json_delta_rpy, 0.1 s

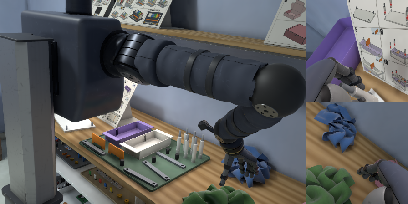R 359 -403 152, 0 0 -100, 98 -19 0, 96, tips 15 -12 123, 21 106 124, 4 106 125, -13 107 122, -28 104 102. L 537 647 151, 3 4 -100, -61 -79 -5, 9, tips 15 -35 124, 24 -60 125, 6 -59 125, -10 -43 56, -22 -42 51. Base. Camera -450 -694 653, 74 60 -31, 65 -76 8

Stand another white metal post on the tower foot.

{"left": {"position": {"x": 2.3, "y": 17.1, "z": -6.8}, "rotation": {"roll": 0.2, "pitch": -0.2, "yaw": 2.2}, "grip": 0.00}}
